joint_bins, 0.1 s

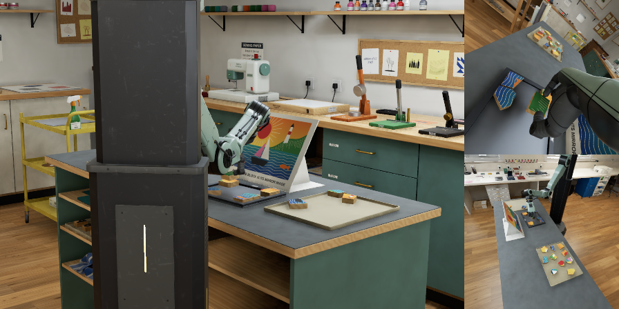R joints 20 35 77 31 -91 -54, 720 -109 64, 0 -1 -100, 76 65 -1, 26, tips 23 25 129, 22 87 131, 8 54 76, -13 51 68. Torso joints 652. Base. Camera -1591 -321 599, 98 9 -20, 9 -100 0

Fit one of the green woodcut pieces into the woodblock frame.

124 135 112 131 131 116 25 128 128 128 128 128 128 128 128 128 128 128 128 128 128 128 128
